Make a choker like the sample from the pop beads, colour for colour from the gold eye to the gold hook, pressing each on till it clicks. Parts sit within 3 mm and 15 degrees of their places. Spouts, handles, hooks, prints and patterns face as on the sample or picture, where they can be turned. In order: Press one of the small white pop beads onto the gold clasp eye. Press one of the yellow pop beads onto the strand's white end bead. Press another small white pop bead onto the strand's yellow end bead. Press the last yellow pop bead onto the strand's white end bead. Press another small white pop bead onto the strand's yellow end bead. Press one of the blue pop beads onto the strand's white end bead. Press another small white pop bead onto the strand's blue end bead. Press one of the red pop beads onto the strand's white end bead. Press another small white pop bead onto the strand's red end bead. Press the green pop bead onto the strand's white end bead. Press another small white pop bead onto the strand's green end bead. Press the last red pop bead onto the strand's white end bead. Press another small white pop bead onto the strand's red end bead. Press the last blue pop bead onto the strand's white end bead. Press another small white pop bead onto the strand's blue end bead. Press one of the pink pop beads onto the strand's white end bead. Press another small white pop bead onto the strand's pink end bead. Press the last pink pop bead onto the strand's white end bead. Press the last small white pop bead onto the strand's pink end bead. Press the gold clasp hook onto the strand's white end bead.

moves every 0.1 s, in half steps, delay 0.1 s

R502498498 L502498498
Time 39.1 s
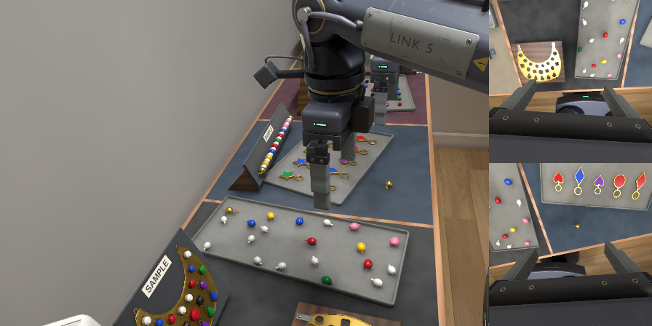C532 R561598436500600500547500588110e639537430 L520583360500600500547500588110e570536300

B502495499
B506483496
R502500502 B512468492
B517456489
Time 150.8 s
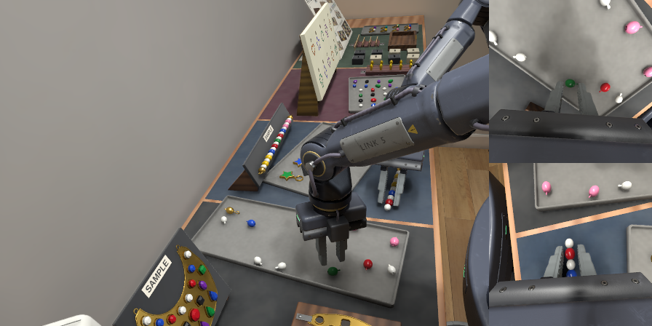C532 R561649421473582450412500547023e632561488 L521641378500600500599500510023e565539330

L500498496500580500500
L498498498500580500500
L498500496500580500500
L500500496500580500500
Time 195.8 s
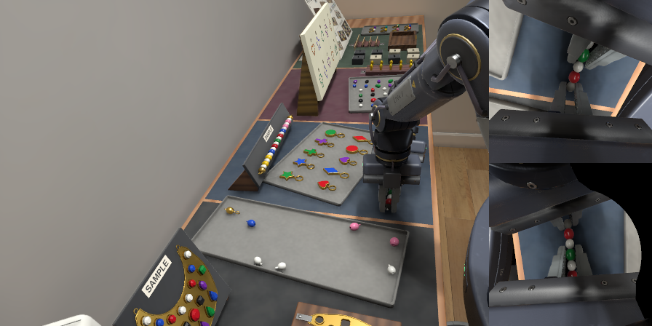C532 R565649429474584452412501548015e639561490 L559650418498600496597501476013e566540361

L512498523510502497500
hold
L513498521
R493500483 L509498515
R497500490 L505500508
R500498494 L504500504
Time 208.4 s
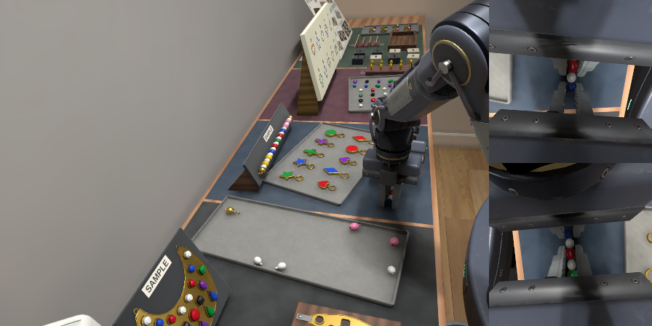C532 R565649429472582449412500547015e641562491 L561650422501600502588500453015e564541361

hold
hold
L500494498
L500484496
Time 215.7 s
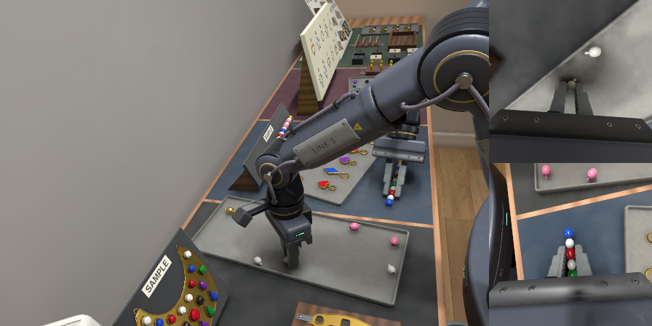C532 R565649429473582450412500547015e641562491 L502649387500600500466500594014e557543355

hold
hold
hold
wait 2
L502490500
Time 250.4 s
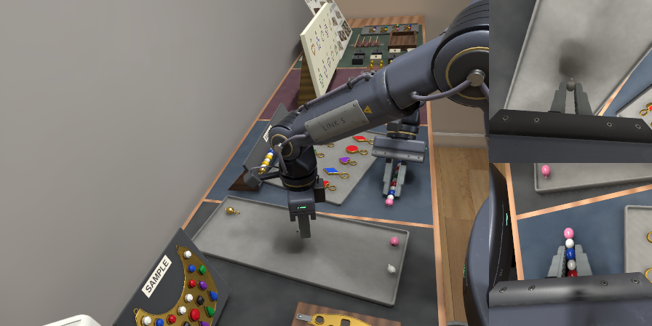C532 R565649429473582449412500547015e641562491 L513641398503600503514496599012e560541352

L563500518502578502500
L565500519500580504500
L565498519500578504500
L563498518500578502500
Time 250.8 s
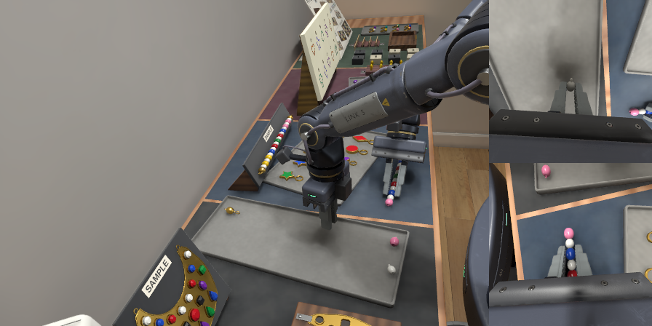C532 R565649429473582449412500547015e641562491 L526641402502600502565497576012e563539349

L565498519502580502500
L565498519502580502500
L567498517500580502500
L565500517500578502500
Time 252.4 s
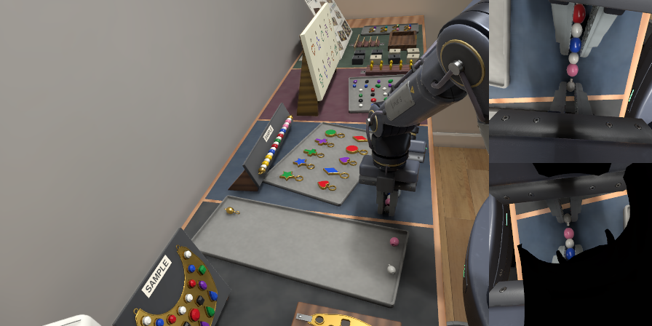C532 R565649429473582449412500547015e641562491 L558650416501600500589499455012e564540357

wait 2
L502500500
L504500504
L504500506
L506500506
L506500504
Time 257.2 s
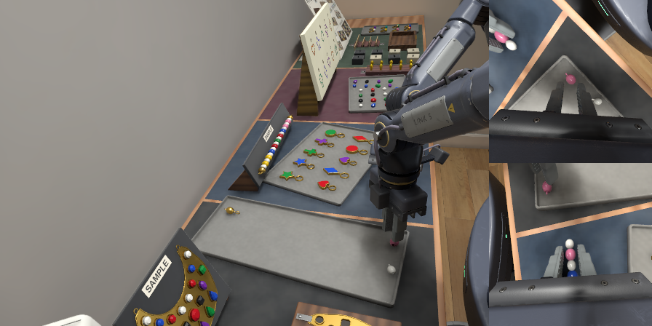C532 R561649421473582450412500547023e633561488 L553642391500600500525500403021e569537330

hold
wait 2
L502506500
L502516500
L502526498
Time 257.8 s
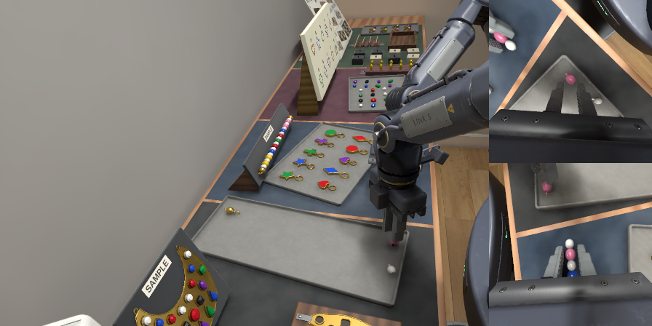C532 R561649421473582450412500547023e633561488 L553643391500600500525500403021e569537330

L502532498
L502526498
L502516500
R502498498
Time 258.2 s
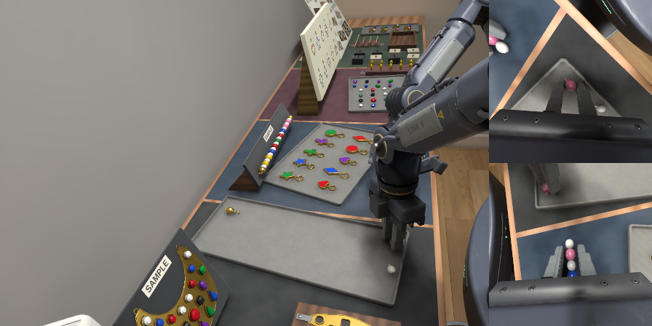C532 R561649421473582450412500547023e633561488 L553649391500600500525500403021e566538333

hold
hold
L500498498500500500497
hold
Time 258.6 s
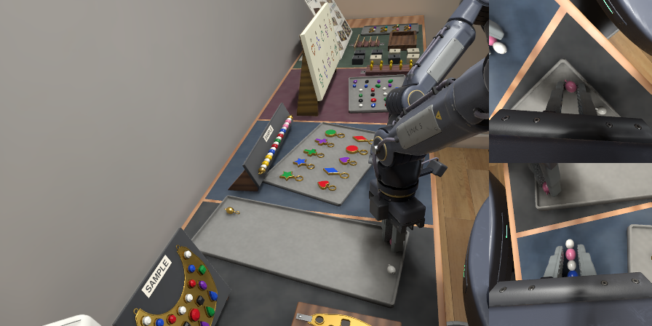C532 R561649421473582450412500547023e633561488 L553649391500600500525500403021e566538334

hold
L502500498500500500497
hold
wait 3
L502494500
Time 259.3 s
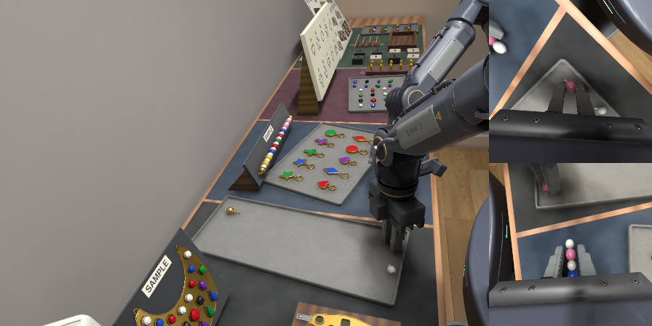C532 R561649421473582450412500547023e633561488 L553649391500600500525500403018e566538334

L502486500
L500476500
L498470500
L494476506500496500500
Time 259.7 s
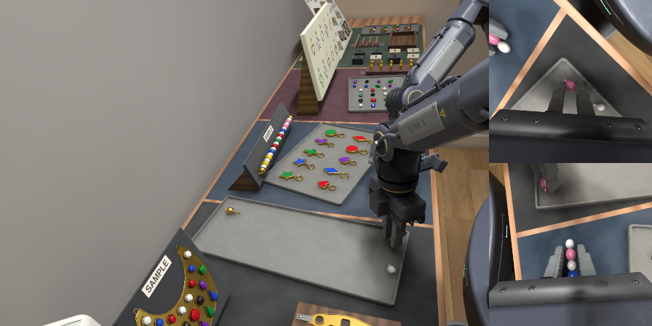C532 R561649421473582450412500547023e633561488 L553646391500600500525500403017e567538332

L491488509
L491504509500496500500
L491514507500496500500
L494522504
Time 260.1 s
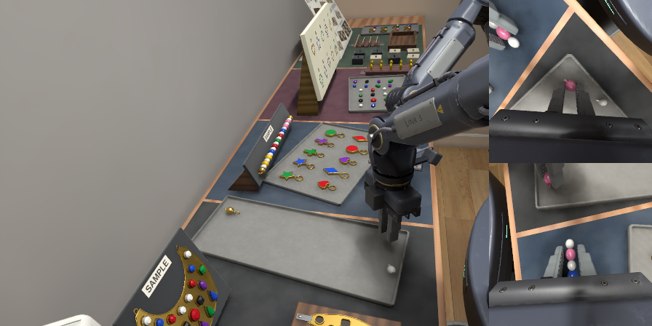C532 R561649421473582450412500547023e633561488 L551645393500600500527500404017e567538332

L498524502
L502518500
L502510498500500502508
hold
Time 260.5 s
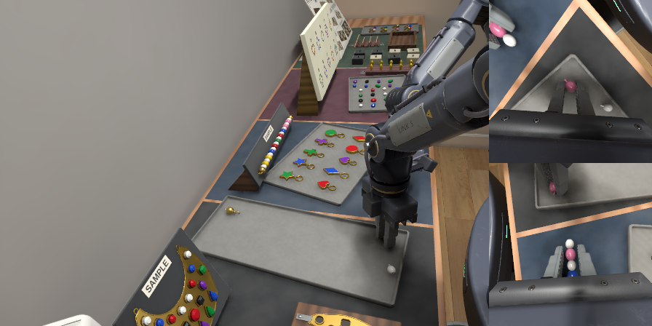C532 R561649421473582450412500547023e633561488 L551649393500600500528500404017e564538336

hold
hold
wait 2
L502490500
L502480500
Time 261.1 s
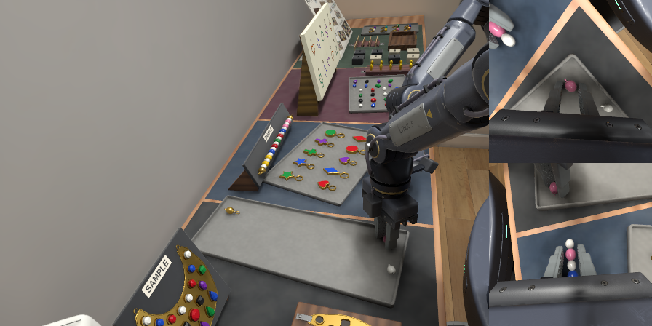C532 R561649421473582450412500547023e633561488 L551649393500600500528500404025e564538336

L502468500500498500500
L500464498500494500497
L500470498500482500500
L502482498500470500500
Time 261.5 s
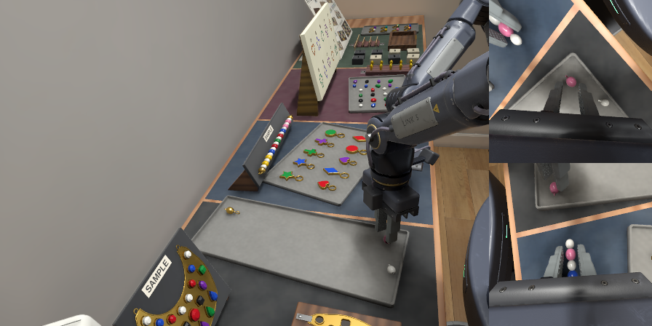C532 R561649421473582450412500547023e633561488 L551644393500600500530500405025e567538333

L504492498500454500500
L504496496500444500500
L504500496500438500500
L502502498500438500500
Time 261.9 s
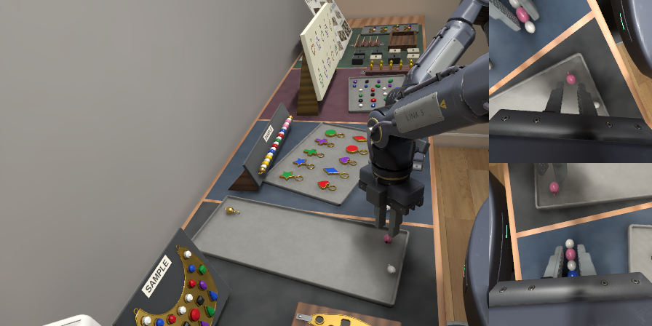C532 R561649421473582450412500547023e633561488 L551641393500600500556500417022e569537332

L502504498500444500500
L502504498500452500500
L502502498500468500500
L502500498500482500500
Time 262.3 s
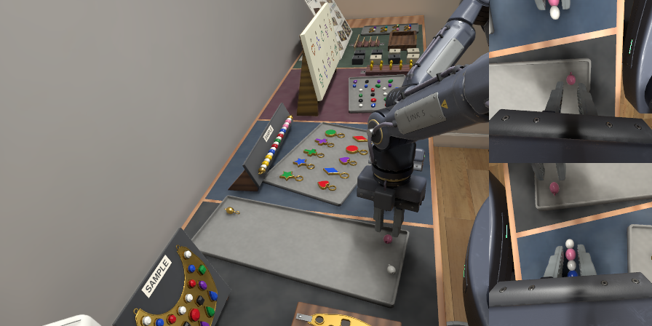C532 R561649421473582450412500547023e633561488 L551642393500600500584500446022e569537333

hold
hold
hold
hold
hold
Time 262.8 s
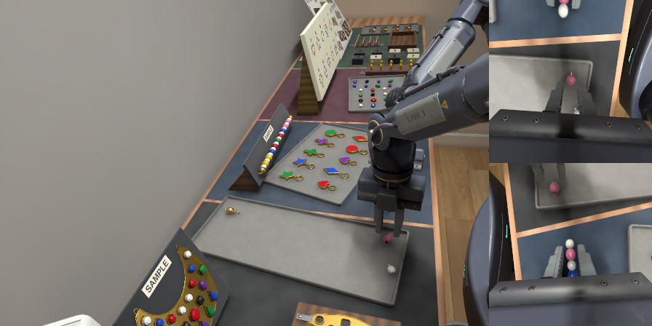C532 R561649421473582450412500547023e633561488 L551642393500600499588500453022e569537333

L502508498
L502516498
L502526498
L502532498500502502500
L502526498
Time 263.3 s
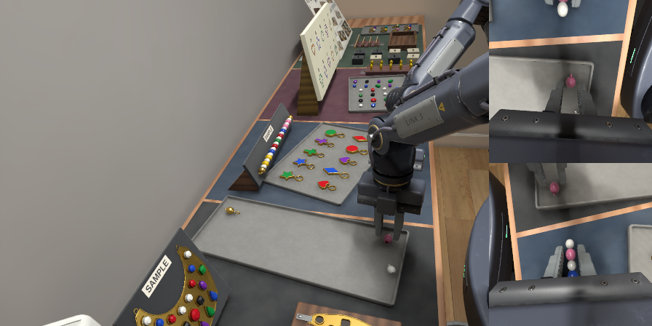C532 R561649421473582450412500547023e633561488 L551645393500600499588500453022e568537334

L502514500
L500506500
hold
hold
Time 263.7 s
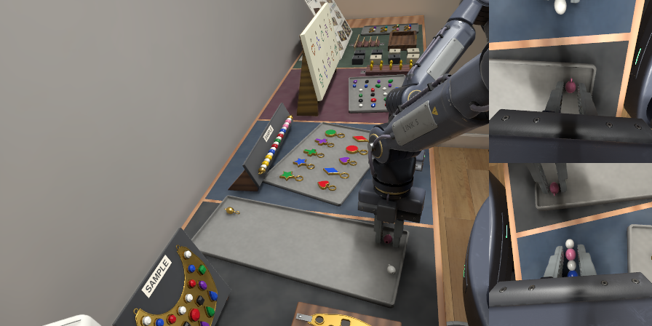C532 R561649421473582450412500547023e633561488 L551649393499600499588500452022e566538337

R502500500500500500477 L502498498502500500477
hold
L502498498500500500500
R500498498
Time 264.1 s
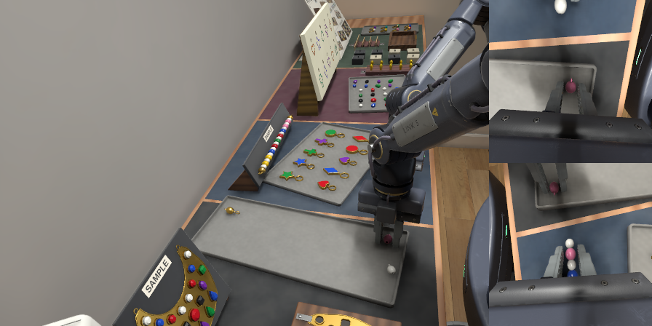C532 R561649421473582450412500547017e633561488 L551649393499600500588501452022e566538337

hold
hold
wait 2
R504498502 L502490498
R506498506 L502480500
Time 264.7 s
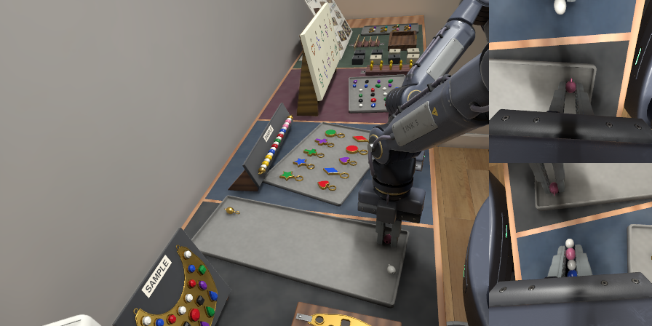C532 R561649421473582450412500547015e633561488 L551649393499600500588500452015e566538337

R509500513 L502468502
R511500517 L503462510
R513500519 L512470533
R513498521 L520480560502500498500
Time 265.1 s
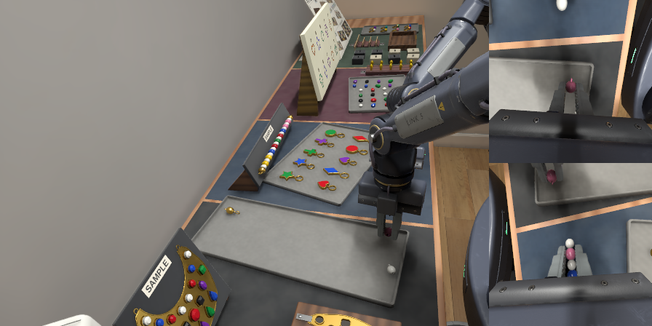C532 R562649424473582450412500547015e635561489 L552644393499600500588500452015e569537334

R513498521 L526494584
R511498519 L529502596502498498500
R509500513 L528516586
L524526564
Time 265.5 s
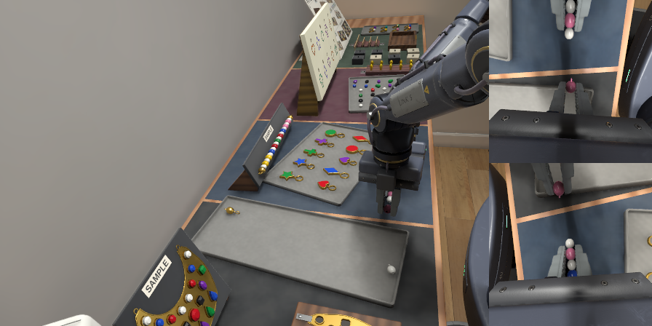C532 R564649428473582450412500547015e640562490 L556642409500600500588500452015e565538345

L517534539
L511534521
L505526510502500500500
L504514502
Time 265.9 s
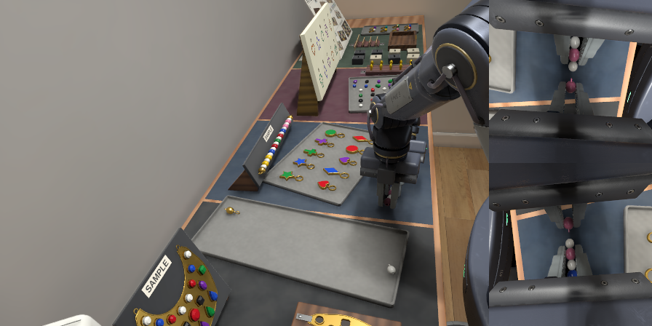C532 R565649429473582450412500547015e640562491 L559648419501600501588500453015e563541357

hold
L502500498
hold
hold
hold
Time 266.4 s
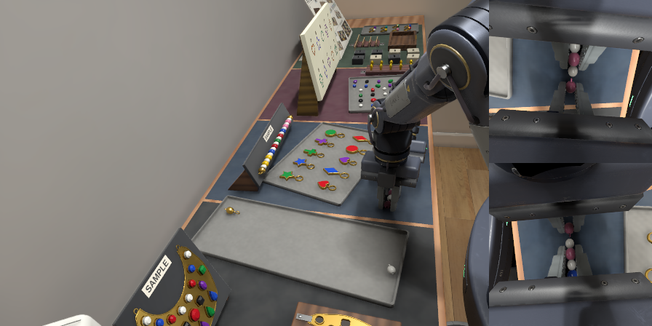C532 R565649429473582450412500547015e640562491 L560650420501600501588500453015e562541359

L502500500
L504500500
L506498502
R502498500 L506498504
L505498508
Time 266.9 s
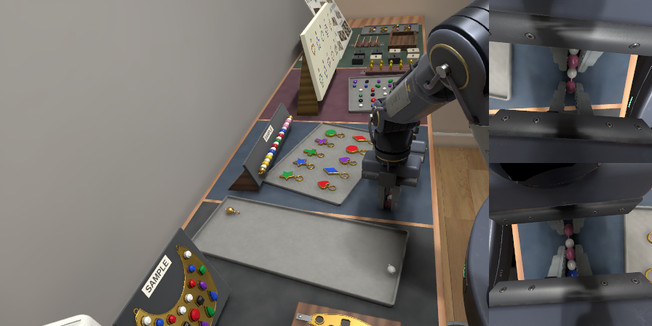C532 R565649429473582450412500547015e640562491 L561650421501600501588500453015e562541359

R500500498 L505500508
R498500494 L507500509
R497500490 L507498509
R495500486 L509496513
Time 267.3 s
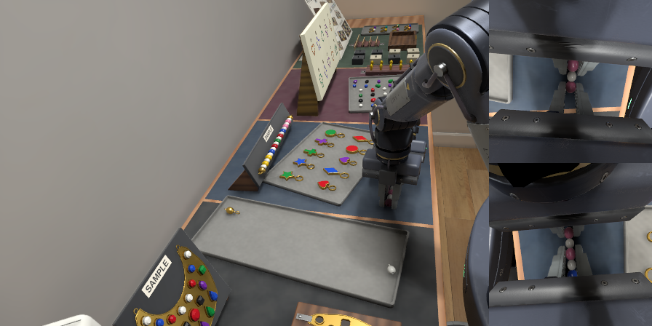C532 R565649429473582450412500548015e640562490 L561650422500600500588500453015e563542361

R491500481 L511496517
R490500477 L513496521
R488500475 L514496523
R488500473 L514496525
